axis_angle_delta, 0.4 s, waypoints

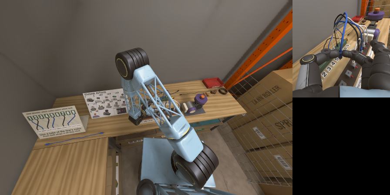R 545 142 212, 74 -61 -28, -67 -72 -20, 5, tips 0 -17 158, 30 95 176, 0 11 160, -30 95 176. Base. Head 3 53. Camera 14 208 1004, 60 3 -80, 5 -100 0

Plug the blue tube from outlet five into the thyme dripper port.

position: -1.7 -0.1 -7.1; rotation: -0.91 0.34 0.24 12.1; gripper: 0.0; thumb: 0.0 1.5 -1.0; middle: 0.0 -2.6 -1.8
base: 0.0 0.0 0.0
